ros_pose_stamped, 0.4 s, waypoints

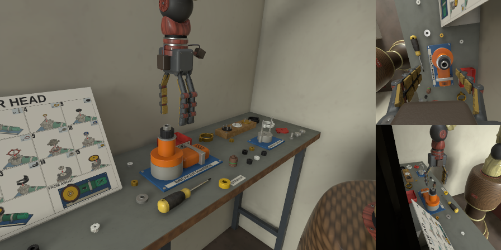R 573 -115 201, 0 0 -100, 94 -34 0, 97. Camera 212 401 411, 49 -80 -36, -85 -53 3
pose: {position: {x: 0.5727, y: -0.1152, z: 0.2009}, orientation: {x: 0.817, y: 0.576, z: 0.000, w: 0.001}}
gripper: {position: 0.0970}

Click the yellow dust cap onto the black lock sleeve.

pose: {position: {x: 0.4487, y: -0.1449, z: 0.1099}, orientation: {x: 0.908, y: 0.420, z: 0.002, w: 0.000}}
gripper: {position: 0.0540}
